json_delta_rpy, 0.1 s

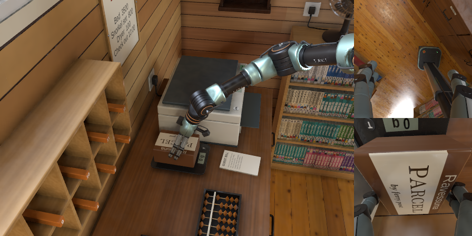R 408 -678 98, 28 -29 -92, 71 70 -1, 114, tips 0 -67 146, 12 65 147, -12 64 147. L 315 324 463, 0 0 -100, 0 -100 0, 126, tips 0 75 145, 12 -74 147, -12 -74 147. Camera 886 135 1026, -39 -66 -65, -85 53 -3

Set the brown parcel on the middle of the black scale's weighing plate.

{"right": {"position": {"x": -0.1, "y": 0.2, "z": -3.8}, "grip": 0.79}}
